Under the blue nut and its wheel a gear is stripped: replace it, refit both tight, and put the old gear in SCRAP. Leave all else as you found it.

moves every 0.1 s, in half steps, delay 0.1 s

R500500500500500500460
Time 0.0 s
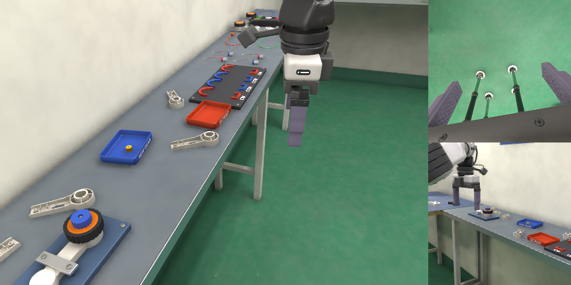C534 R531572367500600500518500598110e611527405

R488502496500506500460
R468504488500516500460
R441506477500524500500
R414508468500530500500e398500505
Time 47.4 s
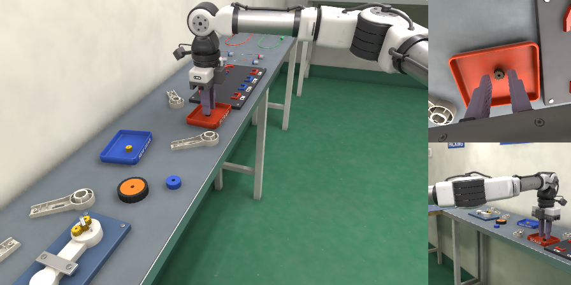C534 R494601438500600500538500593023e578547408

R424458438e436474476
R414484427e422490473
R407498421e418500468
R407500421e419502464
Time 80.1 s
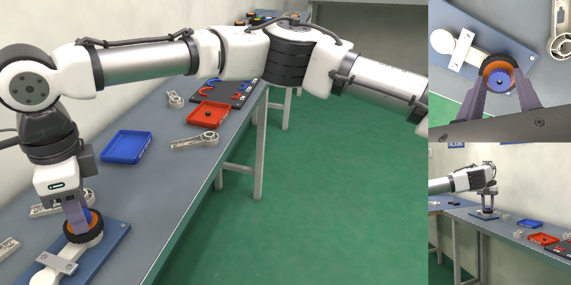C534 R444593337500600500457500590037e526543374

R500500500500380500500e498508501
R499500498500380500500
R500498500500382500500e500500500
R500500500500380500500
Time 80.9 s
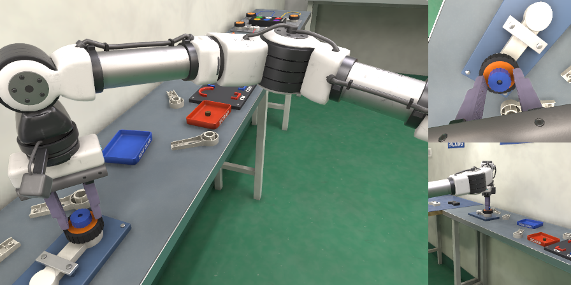C534 R444593337500600500414500449037e526546374

R500502500500380500500
R500500500500380500500e497502499
R500500500500380500500
R500500500500406500500
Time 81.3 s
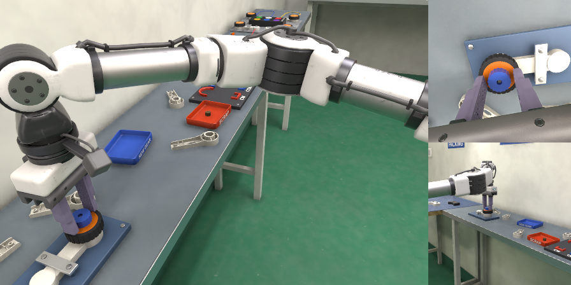C534 R444593337500600500480500402037e525547374

R500500500500450500500
hold
hold
R500500500500500500463
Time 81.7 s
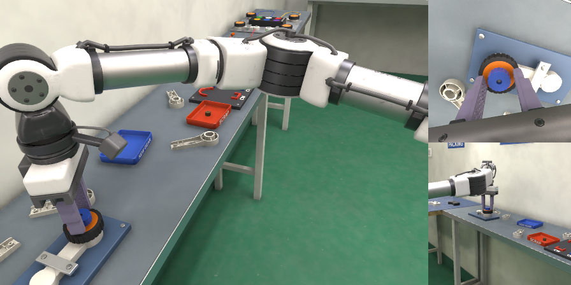C534 R444593337500600500513500401037e525548374

hold
hold
hold
hold
hold
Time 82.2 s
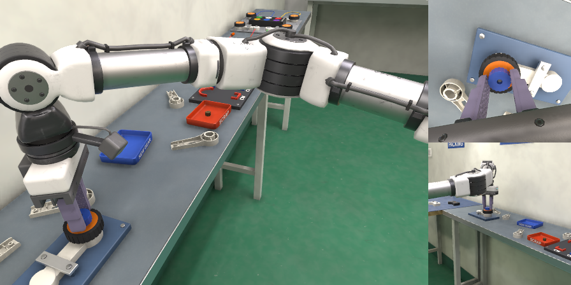C534 R444593337500600500513500401029e525548374

R500500500500510500500e503494501
R500502500500526500500e503494501
R500502500500554500500
R500502500500586500500e503496501
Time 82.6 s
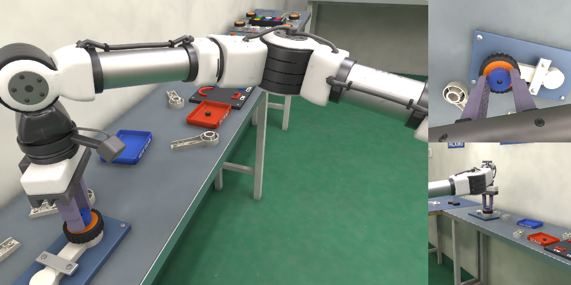C534 R444593337500600500501500400029e525547374

R500502500500610500500
R500502500500618500500e503494501
R500502500500620500500
R500502500500620500500e503496501
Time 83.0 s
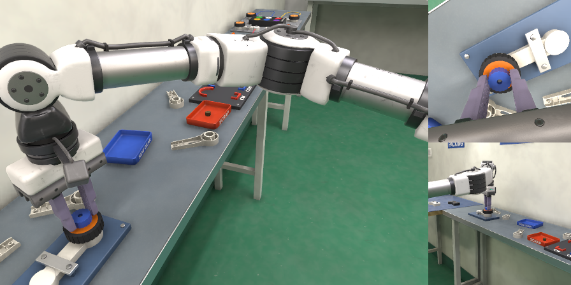C534 R444593337500600500433500426029e525547374

R500502500500620500500
R500502500500620500500e502490499
R500502500501620502500
R500502500501620502500
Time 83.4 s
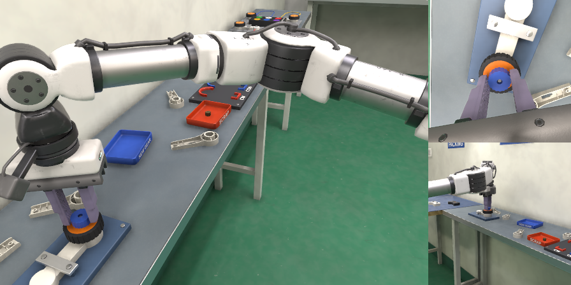C534 R444593337500600500400500500029e526546373

R500502500501620502500e503496503
R500502500501620502500
R500502500501620502500e503490501
R500500500501620502500
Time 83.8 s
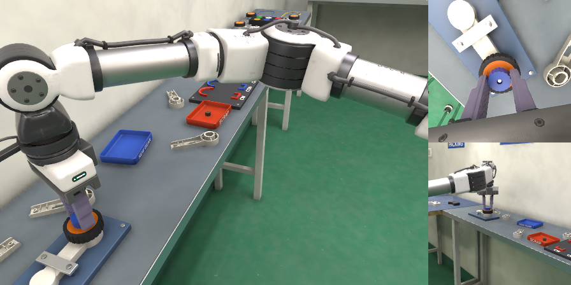C534 R444593337500600500433501574029e526545373

R500500500501620502500e503490501
R500500500501620502500
R500500500501620502500e503490501
R500500500500620500500e501484497
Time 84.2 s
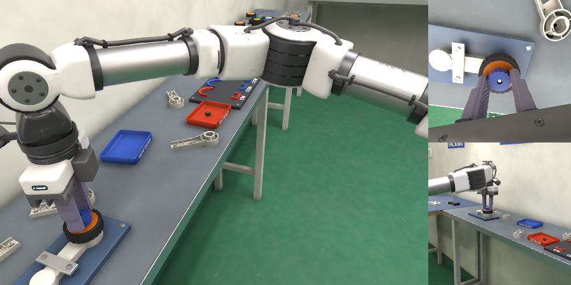C534 R444593337500600500510500600029e526543373

R500500500500620500500
R500500500500620500500
R500500500500620500500e502490499
R500500500500620500500
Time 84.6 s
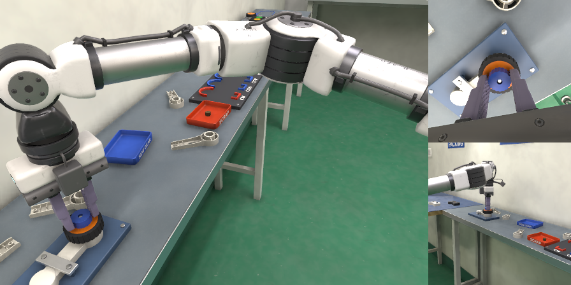C534 R444593337500600499580500560029e526541373

R500500500500620500500e501486497
R500500500500620500500
R500500500500620500500e501486497
R500500500500620500500
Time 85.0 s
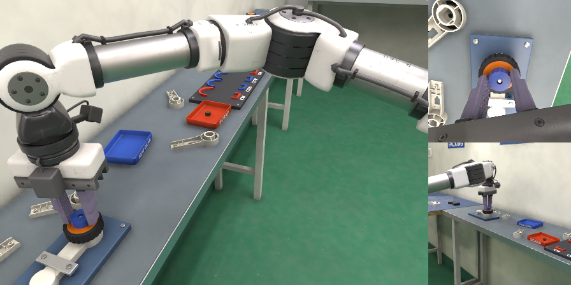C534 R444593337500600500598500481029e527539373

R500500500500594500500
R500500500500550500500
R500500500500516500500
hold
